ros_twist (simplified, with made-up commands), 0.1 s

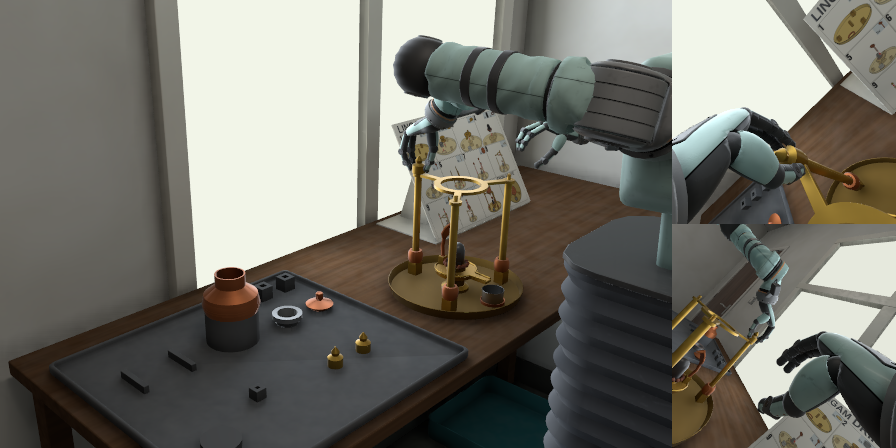R 440 -249 241, 34 62 -71, 46 55 70, 44, tips 12 11 105, 20 68 106, 6 67 105. L 551 -2 247, 0 1 -100, -100 -5 0, 19, tips 14 -23 104, 20 -54 105, 5 -55 105. Base. Camera -377 1194 698, 65 -67 -36, -72 -70 0

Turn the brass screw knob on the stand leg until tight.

right_twist: {linear: {x: 0.000, y: 0.000, z: 0.000}, angular: {x: 0.00, y: 0.00, z: 0.00}}
right_gripper: {position: 0.044}
right_thumb: {thumb_x: 0.000, thumb_y: 0.000, thumb_z: 0.000}
right_index: {index_x: 0.000, index_y: 0.000, index_z: 0.000}
right_middle: {middle_x: 0.000, middle_y: 0.000, middle_z: 0.000}
left_twist: {linear: {x: 0.000, y: 0.000, z: 0.000}, angular: {x: -0.06, y: -0.02, z: -1.92}}
left_gripper: {position: 0.004}
left_thumb: {thumb_x: 0.000, thumb_y: -0.001, thumb_z: -0.009}
left_index: {index_x: 0.000, index_y: 0.000, index_z: 0.000}
left_middle: {middle_x: 0.000, middle_y: 0.000, middle_z: 0.000}
cmd_vel: {linear: {x: 0.000, y: 0.000}, angular: {z: 0.00}}
